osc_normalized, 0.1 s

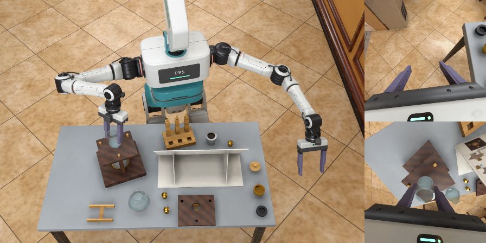R 374 -361 241, 19 -16 -97, 65 76 1, 57. L 650 534 71, 50 -4 -86, -7 -100 0, 96. Base. Camera 1440 -228 1655, -61 11 -79, 20 98 -2

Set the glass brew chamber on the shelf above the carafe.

[0.006, -0.001, -0.015, 0.000, 0.000, 0.000, 0.26, 0.000, 0.000, 0.000, 0.000, 0.000, 0.000, -0.50, 0.000, 0.000, 0.000]
